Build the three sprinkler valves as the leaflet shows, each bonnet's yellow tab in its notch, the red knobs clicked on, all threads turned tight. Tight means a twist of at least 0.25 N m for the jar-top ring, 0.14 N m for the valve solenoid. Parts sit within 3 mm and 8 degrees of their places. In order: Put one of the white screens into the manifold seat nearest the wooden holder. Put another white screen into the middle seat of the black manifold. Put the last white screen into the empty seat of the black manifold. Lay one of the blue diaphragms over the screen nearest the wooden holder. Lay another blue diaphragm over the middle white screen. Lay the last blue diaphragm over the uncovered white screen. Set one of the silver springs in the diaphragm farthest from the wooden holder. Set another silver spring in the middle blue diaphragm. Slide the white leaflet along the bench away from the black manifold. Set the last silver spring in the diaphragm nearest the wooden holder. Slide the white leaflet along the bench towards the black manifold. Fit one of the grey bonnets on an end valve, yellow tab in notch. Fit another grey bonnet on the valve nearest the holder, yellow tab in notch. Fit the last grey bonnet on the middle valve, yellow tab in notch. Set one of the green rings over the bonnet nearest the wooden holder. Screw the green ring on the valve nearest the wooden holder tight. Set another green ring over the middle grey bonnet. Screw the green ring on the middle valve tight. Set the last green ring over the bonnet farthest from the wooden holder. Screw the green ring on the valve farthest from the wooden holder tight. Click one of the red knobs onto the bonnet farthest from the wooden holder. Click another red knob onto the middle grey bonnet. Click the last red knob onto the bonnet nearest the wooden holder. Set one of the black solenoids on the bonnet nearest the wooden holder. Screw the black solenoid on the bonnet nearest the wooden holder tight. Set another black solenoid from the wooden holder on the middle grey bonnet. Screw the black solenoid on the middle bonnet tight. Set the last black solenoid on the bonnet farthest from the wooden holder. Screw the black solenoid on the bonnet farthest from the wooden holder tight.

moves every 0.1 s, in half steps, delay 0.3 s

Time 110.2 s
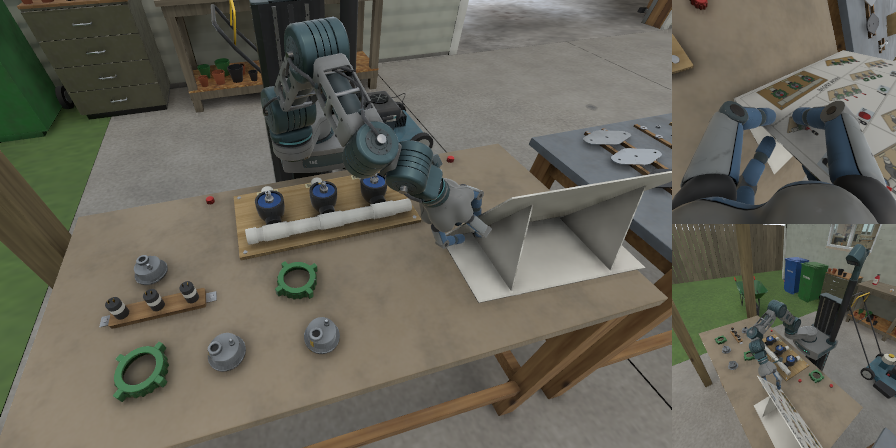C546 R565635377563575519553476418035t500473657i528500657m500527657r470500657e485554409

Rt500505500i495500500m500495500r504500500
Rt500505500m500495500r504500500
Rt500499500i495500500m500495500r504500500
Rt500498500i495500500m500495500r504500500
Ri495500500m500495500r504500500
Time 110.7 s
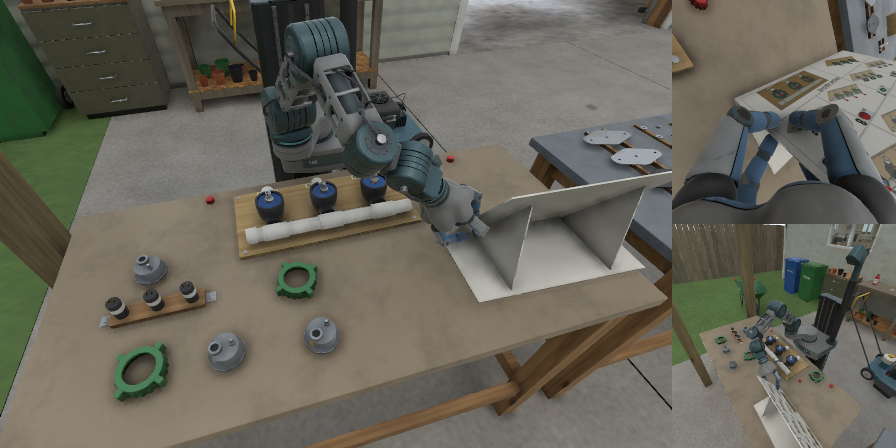C546 R565635377563575519553476418021t500480658i522500657m500520657r476500657e485554409

Ri501500500m500495500r504500500
R500500500i501500500m500495500r504500500
Rm500495500r504500501
Rm500495500r504500501
Rm500499500r505500500
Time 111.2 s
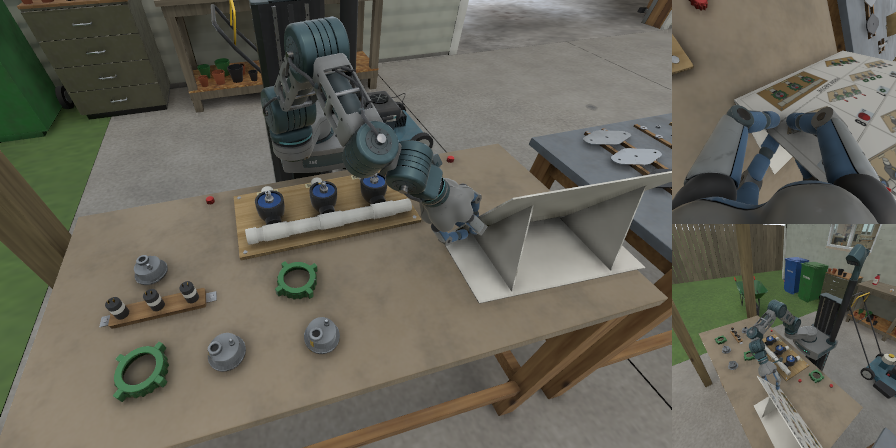C546 R565635377563575519553476418015t500479658i518500658m500513657r482500657e485554409

Rr506500500
Rm500501499r506500499
Rm500500499r506500499
Rt500502499i497500499m500496498r504500498
Rt500506497i491500496m500489495r509500495
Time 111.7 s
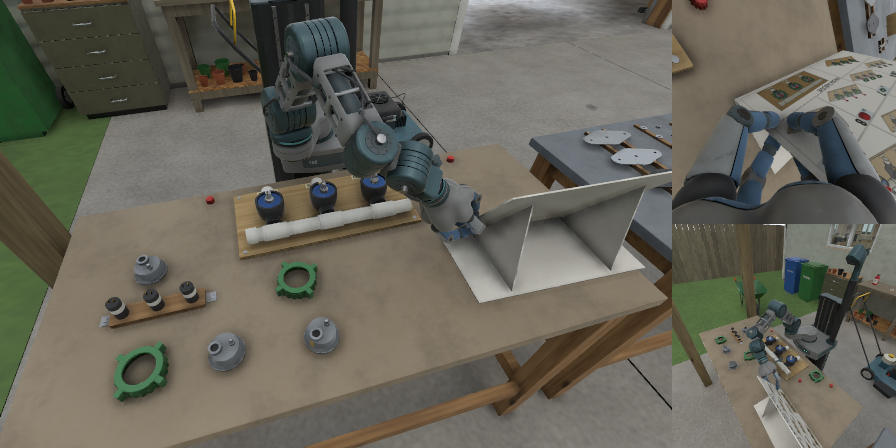C546 R565635377563575519553476418013t500479658i519500658m500511658r488500658e485554409

Rt500509496i486500493m500484492r514500491
Rt500509496i485500492m500483491r516500490
Rt500506497
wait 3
Rt500504498
R499498498
hold
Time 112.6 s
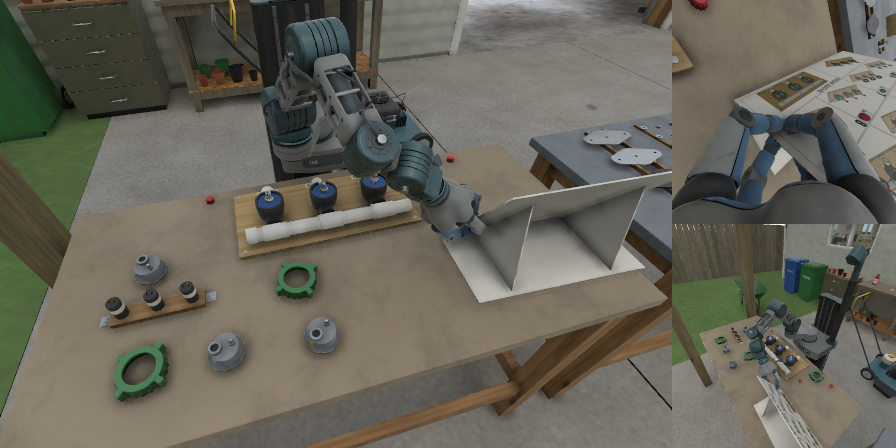C546 R566635377563575519553476419006t500485655i515500656m500510657r490500657e485554409

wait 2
R494500499
R486500497
R478498496
R474498493
R468498492
R460500491m500483490
R450500490
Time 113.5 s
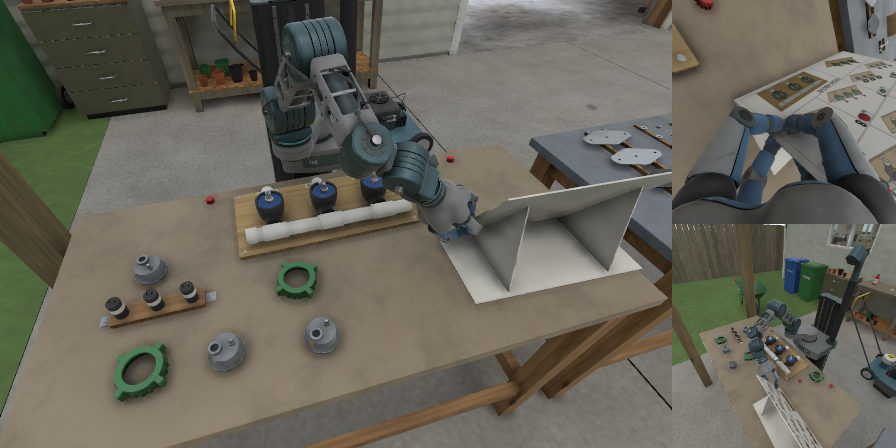C546 R563635377563575519553477418006t500485655i515500656m500510657r490500657e484554409

R445498489
R442498486
R442500486
R443500487500498500500
R442500488
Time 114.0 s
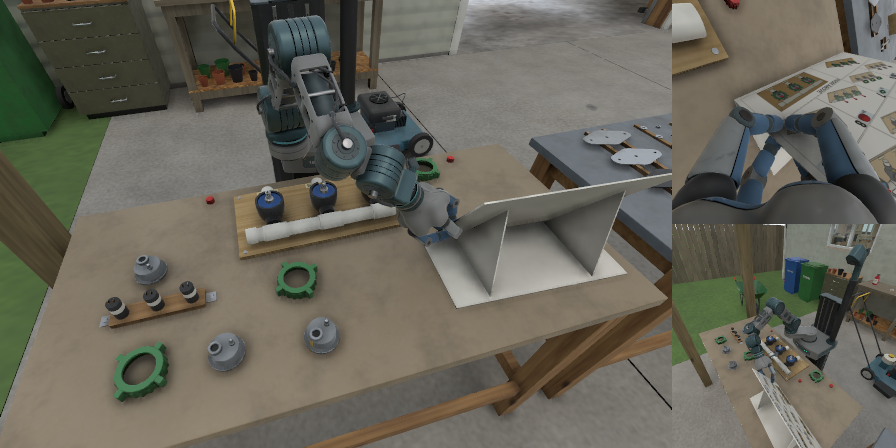C546 R552635374563575519553476418006t500485655i515500656m500510657r490500657e477553409

R442498488
R441498487t500504499i489501495
R441500487
R442500486
R443500487500498500500
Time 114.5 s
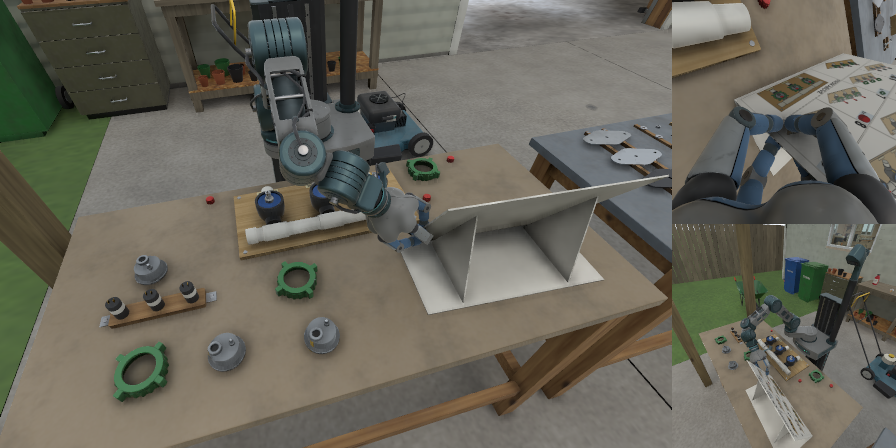C546 R536635371563575520553476419006t500485655i515500656m500510657r490500657e467553408

R443500487i489501494m501482489
R442500488
R443500487
R449500488
R457500490
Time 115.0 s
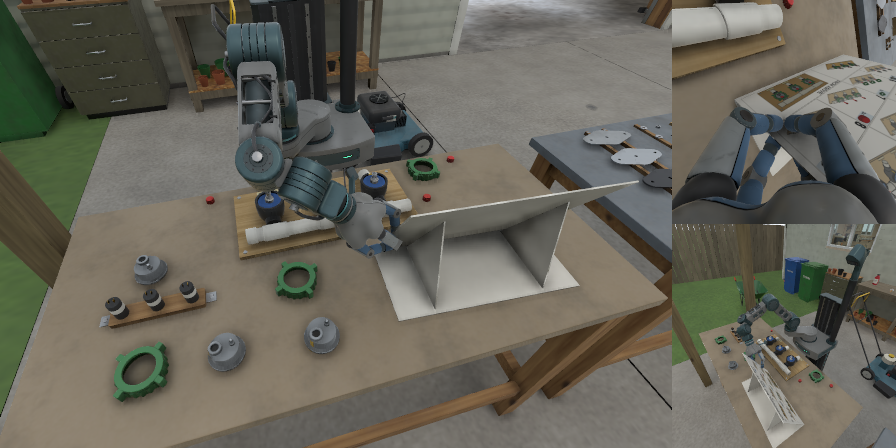C546 R520635367563575520554476419006t500485656i515500656m500510657r490500657e459555407

R466500492e475512495
R471500493
R478500496
R486500497i490501495m501481489
R493498497500498500500
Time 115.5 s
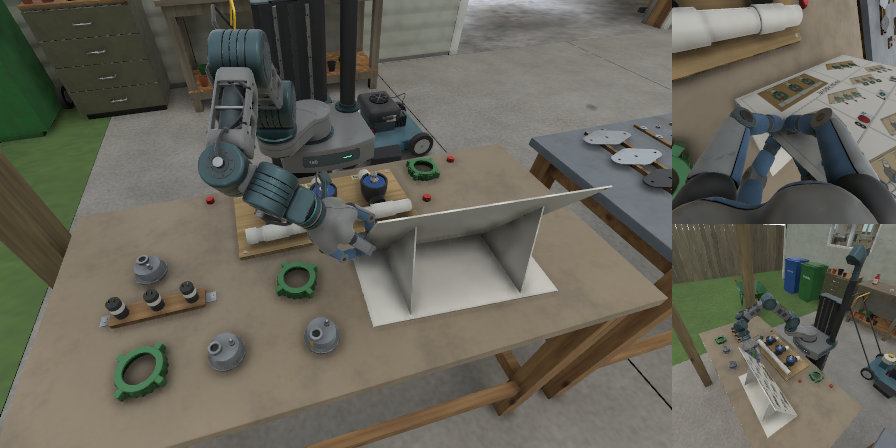C546 R508635364563575520554476419006t500485656i514500656m500510657r490500657e451557405

hold
R500500500
hold
Rt500503499i493501497m501486492r512500494
Rt500501500i497500499m500495498r504500498
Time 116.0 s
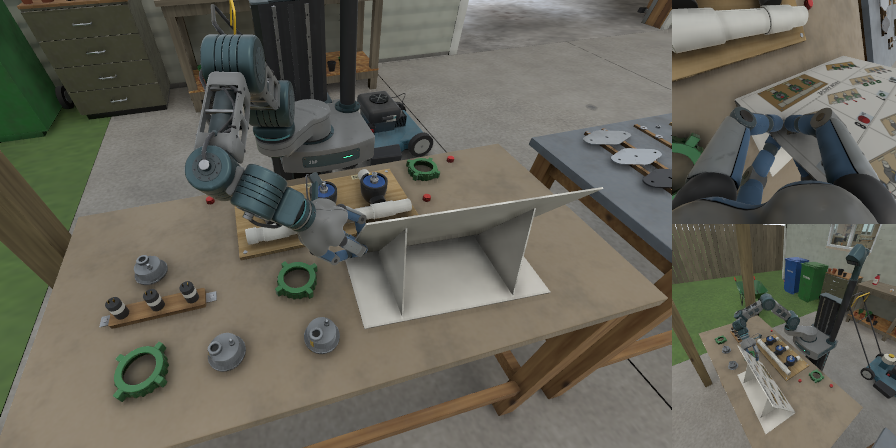C546 R504635363563575521555477420006t500485656i514500656m500510657r490500657e449558404

Rt500499500i501500500m500501500r499500500
Rt500497500i503500500m500503500r497500500
Rt500495500i505500500m500505500r495500500
Rt500481500i519500500m500523498r479500499
Rt500481501i519500500r481500499
Rt500490501i511500500m500515499
Rt500500501i503500501m500505500r494500500
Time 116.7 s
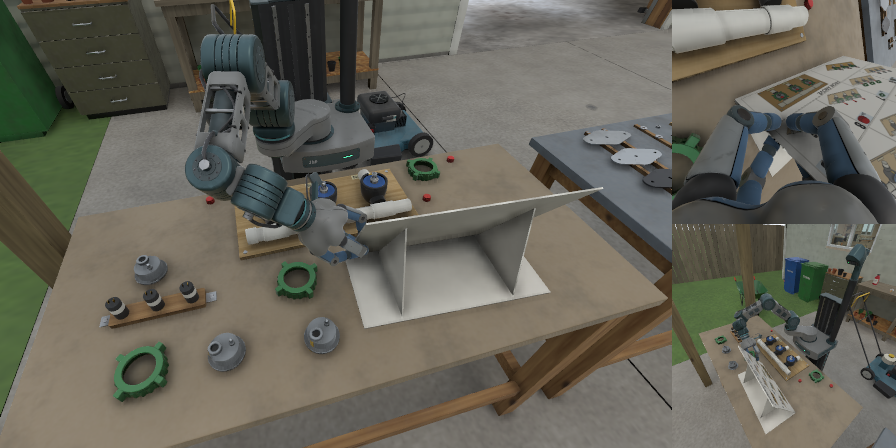C546 R504635364563575521555476420016t500480656i519500656m500515658r485500658e449558405

Rm500500501
Rt500501500
hold
hold
hold
hold
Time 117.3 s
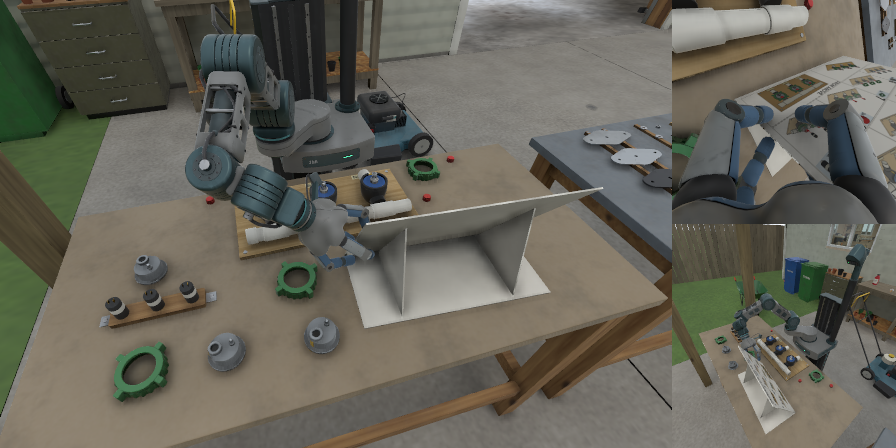C546 R504635364563575521555476420046t500467657i533500658m500533658r468500658e449558405

hold
R501500502
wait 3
R493500497
R483500497
R472500494
R466500492
R464500490
R464500490
R471500493
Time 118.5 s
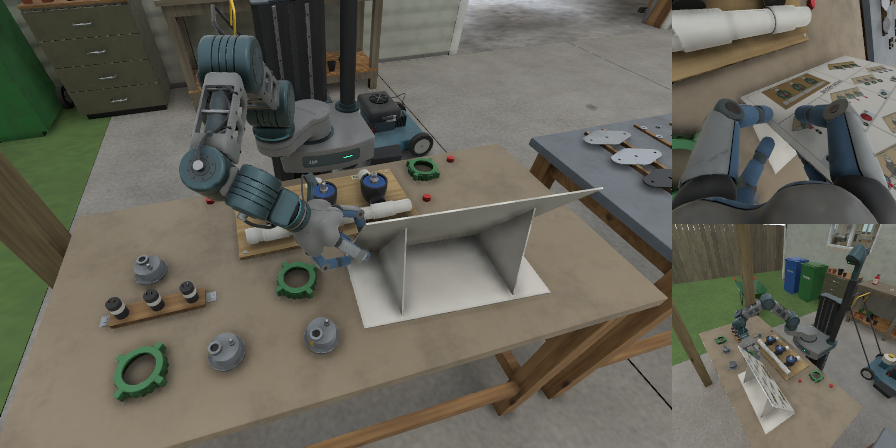C546 R501635363563575521555476420046t500467657i533500658m500533658r468500658e447559404

R479500497
R489500498
hold
hold
R500490500t500494501i506500500m500506500r494500500
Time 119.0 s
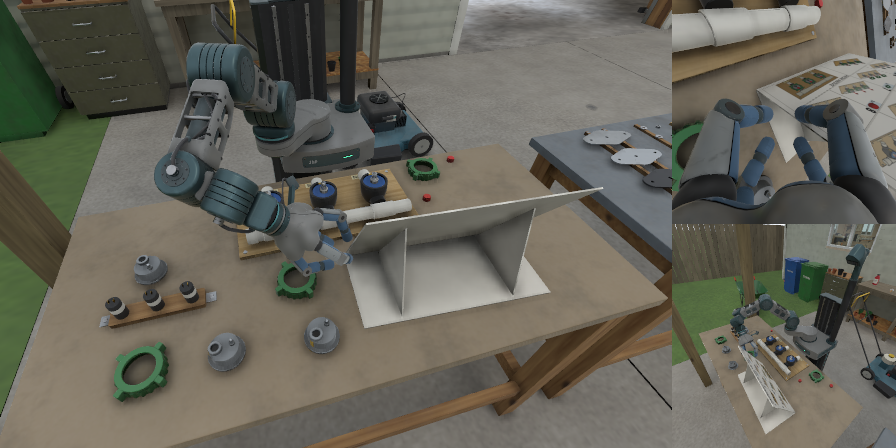C546 R493635361563575521555476420046t500467657i533500658m500533658r468500658e443561403

R497480499498500504500t500485501i515500500m500515500r485500500
R484476491491496516500t500486500
R469480482485490527500
R459492467478486539500
R456506455475486548500
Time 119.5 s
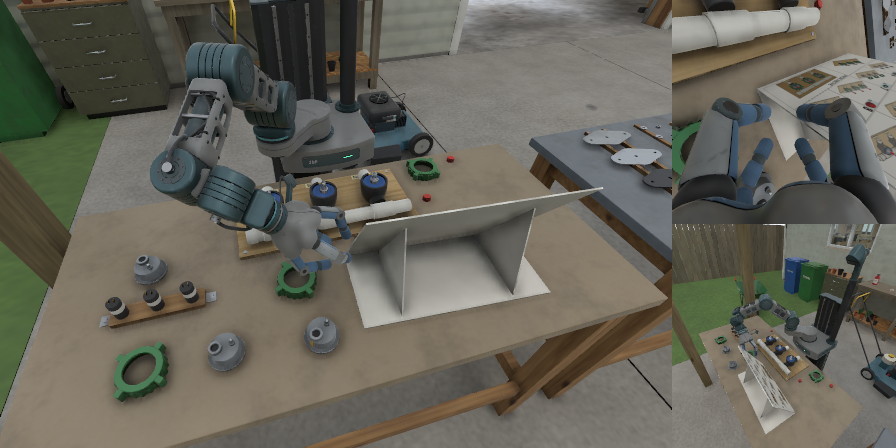C546 R492633361562576520555476420058t500461658i538500658m500538658r462500658e443560403

R464514447477486549500e528496520
R474518440481486547500
R487522434483486540500
R500520432485484534500
R513520433488484525500
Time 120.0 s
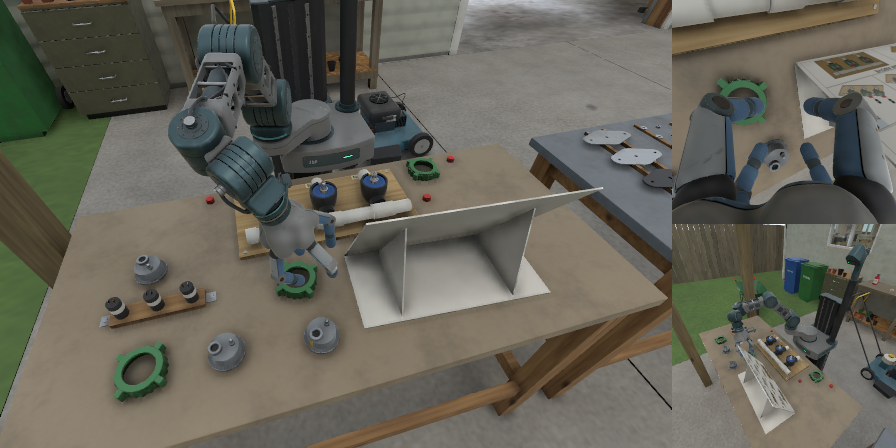C546 R481633351530595510571485431076t500452657i548500658m500547658r453500658e448556408

R523520434491484518500
R528518441494486513500
R527514451496486508500
R520510465496486505500
R513506479497488502500
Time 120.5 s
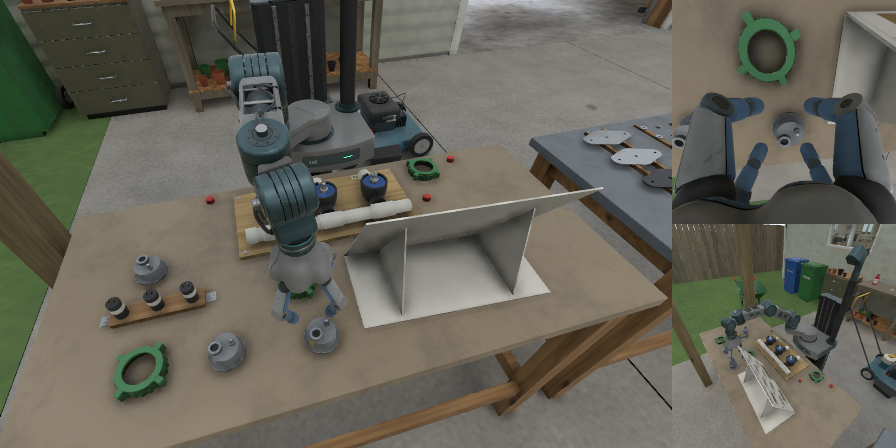C546 R481638333504600502582498443076t500452657i548500658m500548658r453500658e460567401

R508504490
hold
hold
hold
R500518500i499500500m500499500r501500500
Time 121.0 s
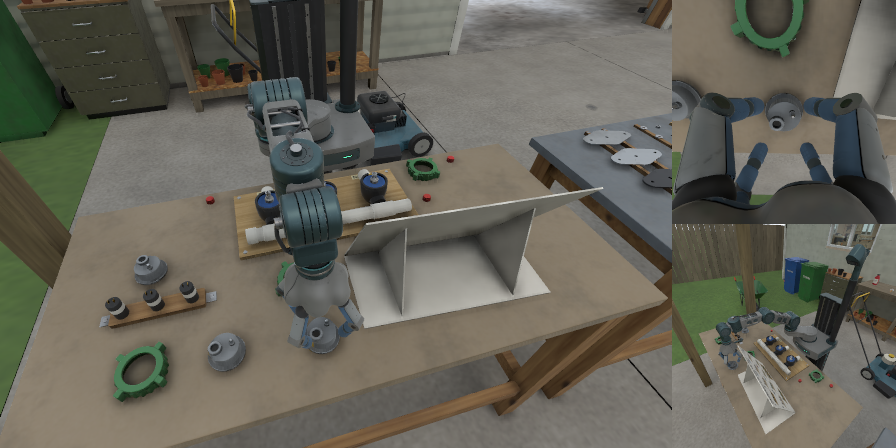C546 R485641325500600500588500452076t500452657i548500658m500548658r453500658e468574395

R500536500t500504500i494500499m500494499r506500499
R500546500t500503500i497500500m500497500r503500500
R500544500t500504500i494500499m500494499r506500499
R502532499t500501500i500500501m500501500r499500500
R500520500i501500500m500501500r499500500
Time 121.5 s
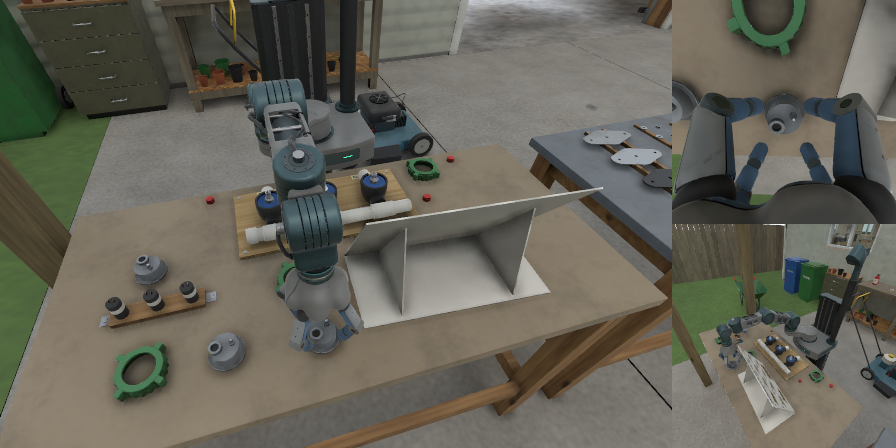C546 R485644325500600500588500452074t500453657i546500658m500546658r454500657e468575395

R500510500
hold
hold
hold
Rt500512500i488500500m500488500r511500500
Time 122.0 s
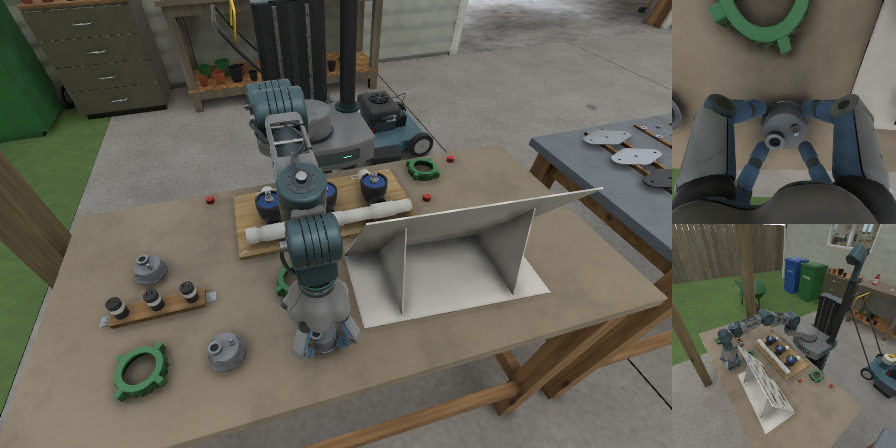C546 R485652325500600500588500452069t500456657i544500657m500544657r456500657e468577394

hold
Rt500507500i489500500m500489500r511500500
Rt500502499i496500499m500496499r504500499
Rt500507497i490500496m500489496r509500497
Rt500512496i483500493m500483493r516500494
Rt500511496i483500493m500483493r516500494
hold
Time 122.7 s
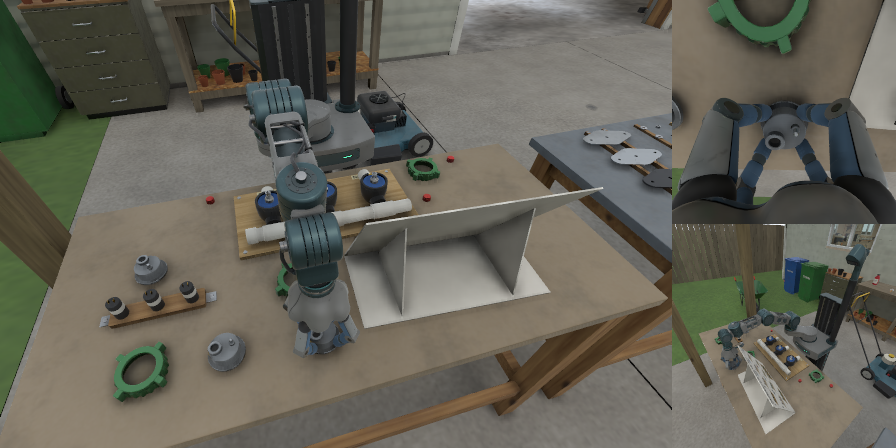C546 R485652325500600500588500452052t500465658i536500658m500536658r465500658e468577394

hold
R498486504
R493474512e491486511
R485462532500508500500e479472526
R477454552500520500500
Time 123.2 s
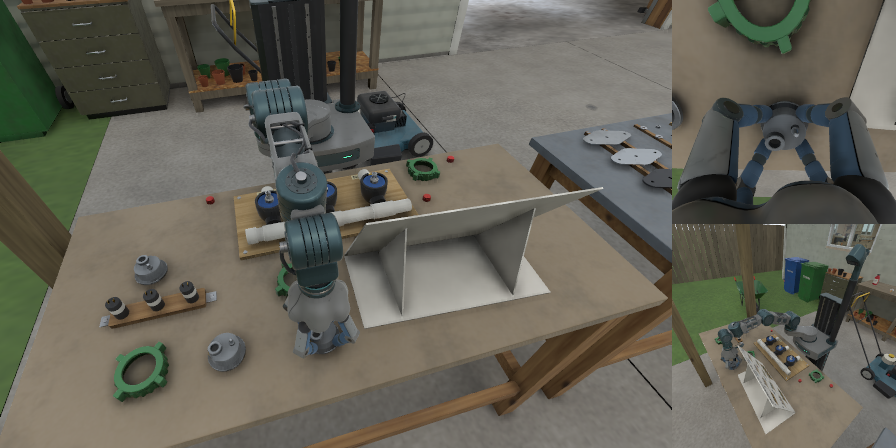C546 R485652325500600500588500452049t500466657i535500657m500535657r466500657e468577394

R475446570500530500500
R478446582502538499500
R485450589502548499500
R490454593503556501500
R498460598503558501500
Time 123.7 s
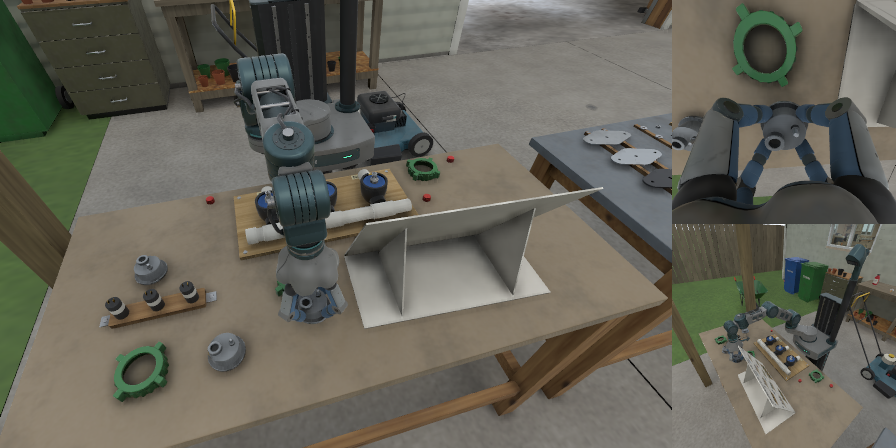C546 R480640337500600499579499438049t500466657i535500657m500535657r466500657e462567405

R503464599502558499500e475456582
R511468599502560499500
R516470600502560499500
R525476599504560499500
R532480599504560499500
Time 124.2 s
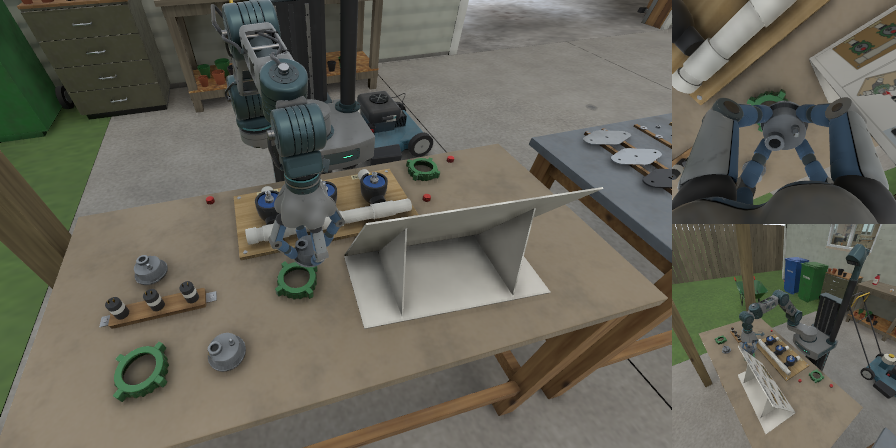C546 R479629363500600499537499407049t500466657i535500657m500535657r466500657e454551427

R538482597502560499500
R543484594502560499500
R551486591502560499500
R556490588503560501500
R562494586503560501500
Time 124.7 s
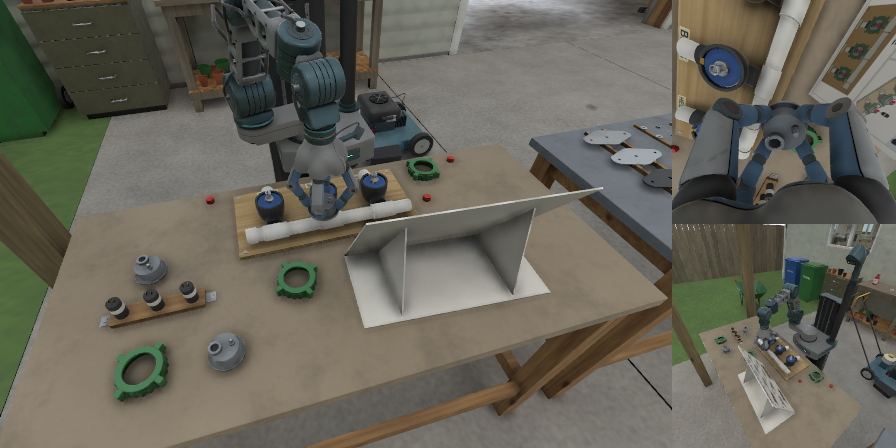C546 R487624389500600499482499402049t500466657i535500657m500535657r466500657e451542447

R564496582502558499500e509500528
R569498579502556499500
R572500575502554499500
R568506563502546499500
R558510550502536499500
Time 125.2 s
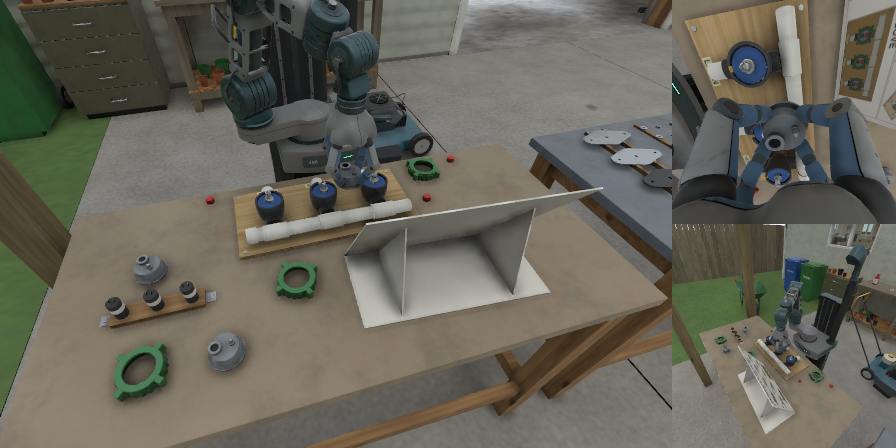C546 R503622412499600499433499426049t500466657i535500657m500535657r466500657e451538458

R539510534502526499500e517498489
R525512519502518499500e509496489
R512508507
hold
R500498500499500498500
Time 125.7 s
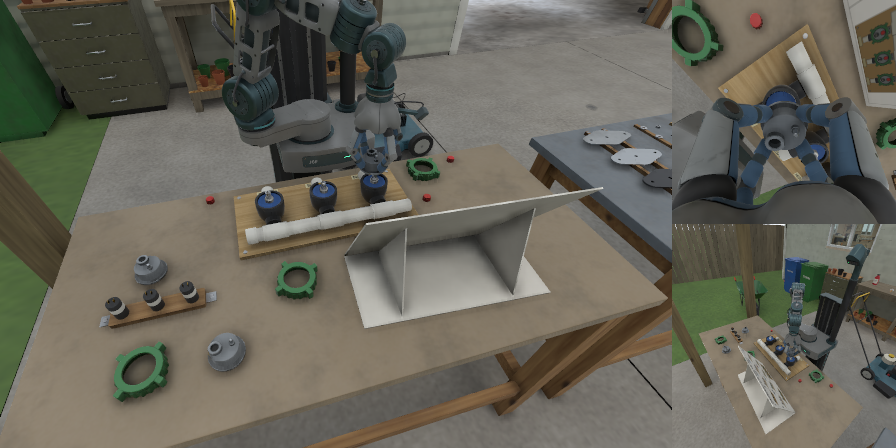C546 R518624426499600500411499454049t500466657i535500657m500535657r466500657e457539459

hold
R500500500500500500500
R500502500
R500512500
R500524500
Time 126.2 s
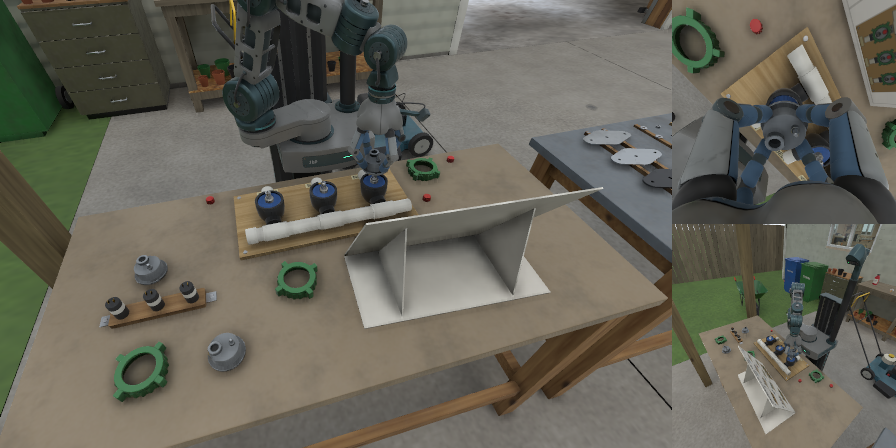C546 R519624426500600500410500456049t500466657i535500657m500535657r466500657e457539458

R502532499
R502532499
R502528499
R500522500e507498488
R502516499
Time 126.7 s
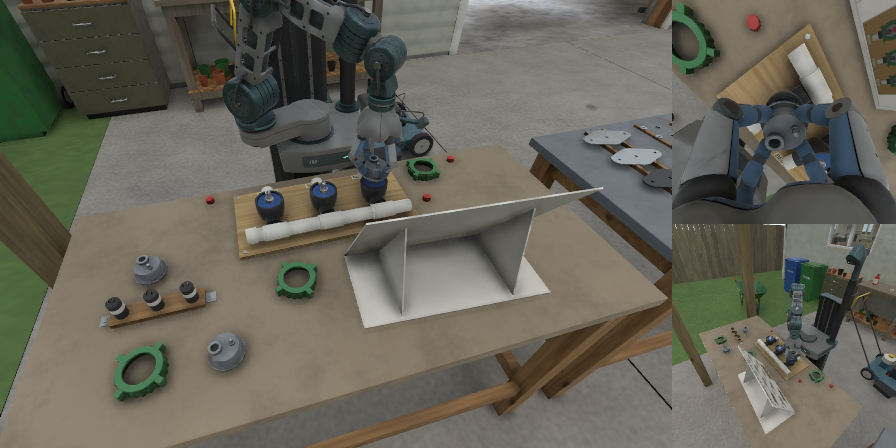C546 R519630426500600500410500456049t500466657i535500657m500535657r466500657e459539457

R502510499
hold
hold
hold
hold
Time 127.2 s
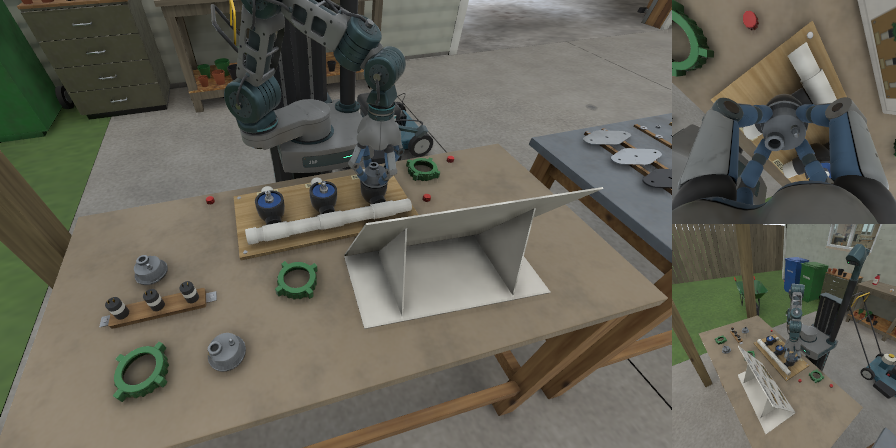C546 R519634426500600500410500456049t500466657i535500657m500535657r466500657e460539455

Rt500505498i492500497m500491497r508500497
Rt500499500i499500500m500499500r499500500
R502496499t500498500i502500500m500502500r498500500
R502494499t500496500i504500500m500504500r496500500
R500486500t500490500i511500500m500510500r489500500
R497476499t500489500i511500500m500511500r488500500
R484458494500508500500i507500500m500508500r492500500
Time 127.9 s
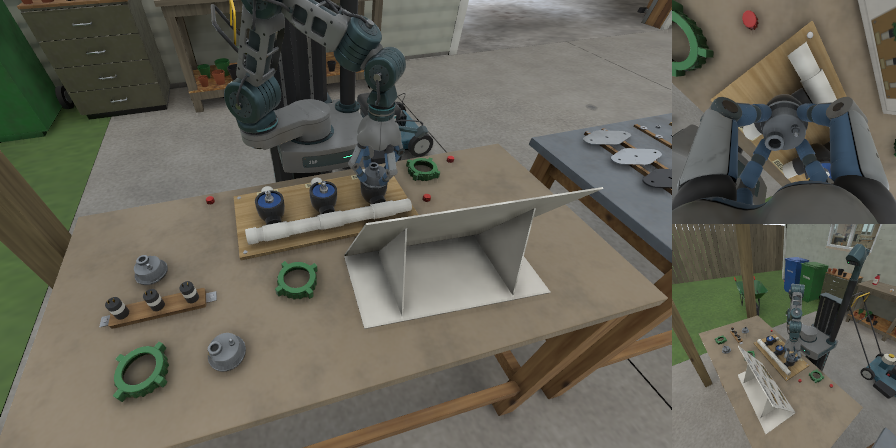C546 R519634426500600500410500456054t500464657i537500657m500537657r464500657e460539455

R468444485500516500500
R453434476500520500500
R442430471501520502500
R435432467501522502500
R435438467500522500500
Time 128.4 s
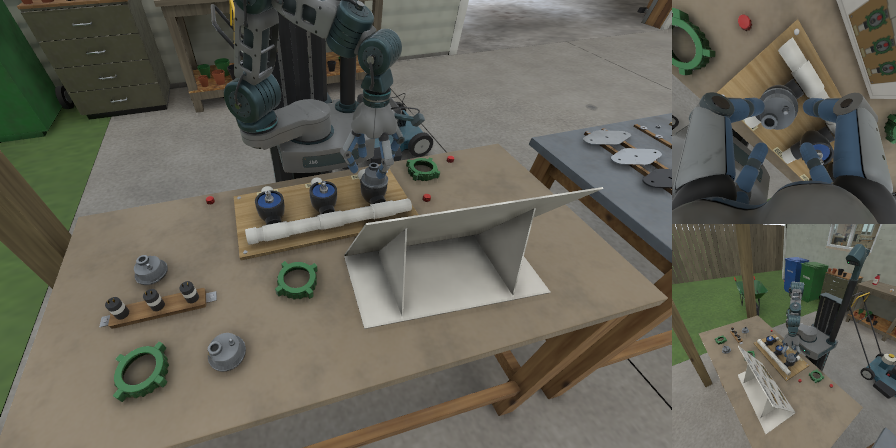C546 R515624424500600500407500463076t500453657i547500657m500547657r453500657e455538457

R438448469501520502500
R446460473501520502500
R462482480499518503500
R477498487498514501500
R489502495
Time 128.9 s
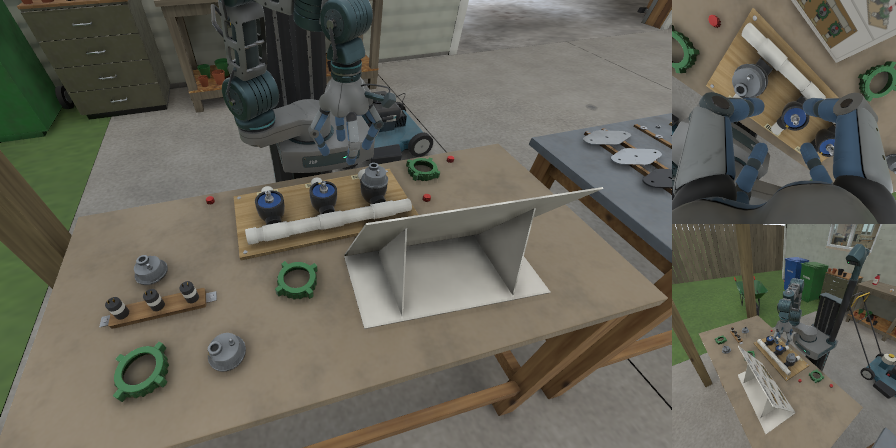C546 R498607416501600500402501481076t500452657i547500657m500548657r453500657e444536463

Ri501500500
R500500500501500502500
hold
hold
hold
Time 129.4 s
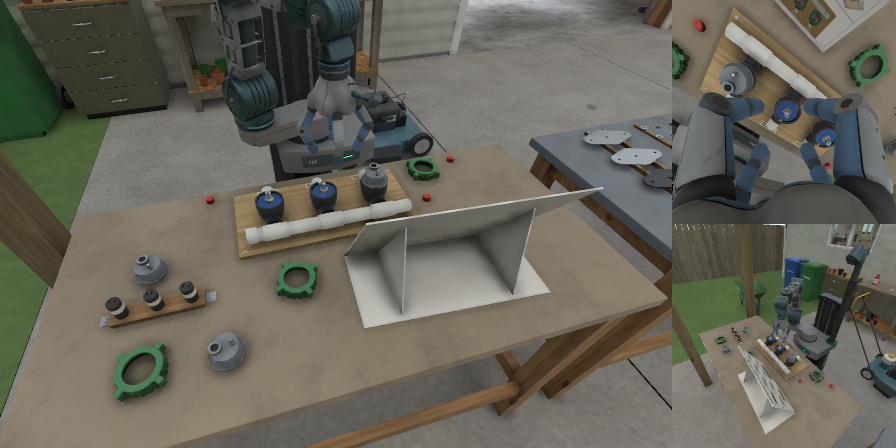C546 R493606413500600500401500490076t500452657i547500657m500548657r453500657e442536464

B499500504
B498500512
B496500521
R501500502 B494500529
R501500502 B493500536
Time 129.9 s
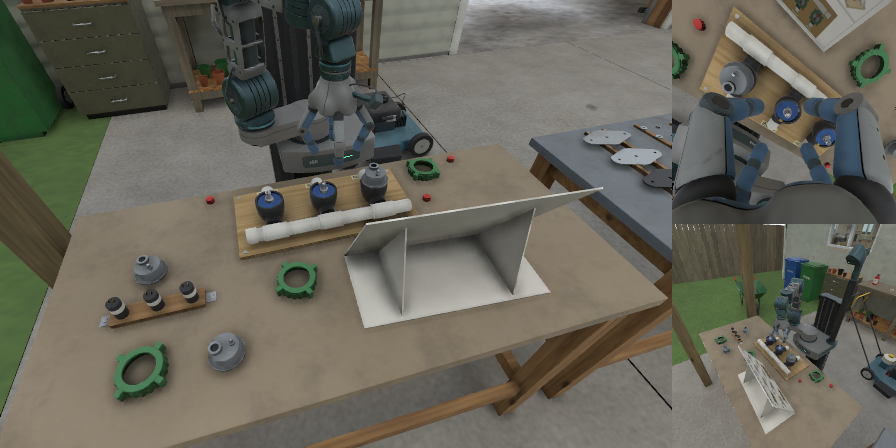C546 R494606414500600501401500489076t500452657i547500657m500548657r453500657e443536464

B492500544
B490500551
B488499557
R501500502 B487499562
B487499567
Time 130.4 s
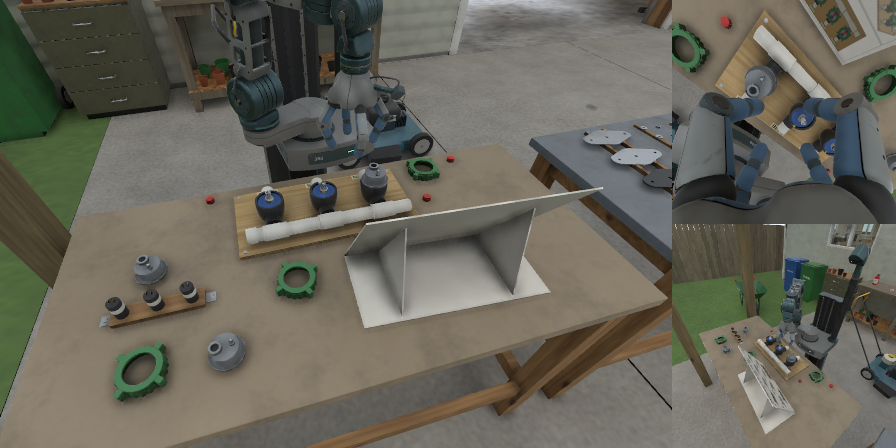C546 R505606421500600501403500476076t500452657i547500657m500548657r453500657e447536464

B486499571
B485499575
B484499577
B484499580
B484499581
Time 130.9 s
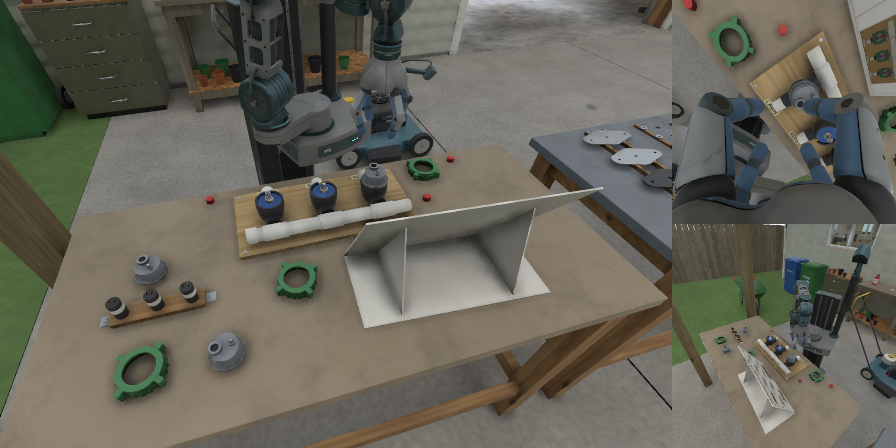C546 R522606440499600500412500452076t500452657i547500657m500548657r453500657e455536467

B484499581
B484499580
B484499579
B485499577
B485499574
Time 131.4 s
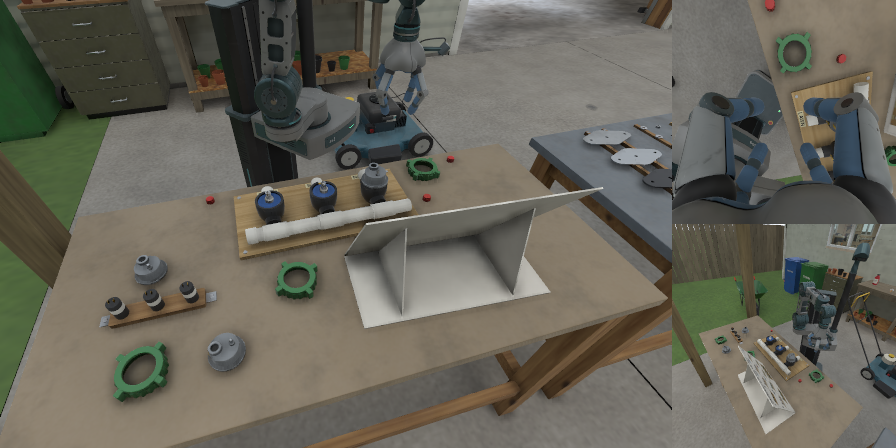C546 R536606468499600500431500428076t500452657i547500657m500548657r453500657e464536472

B486499569
B487499564
B488499559
B489499553
B491499546
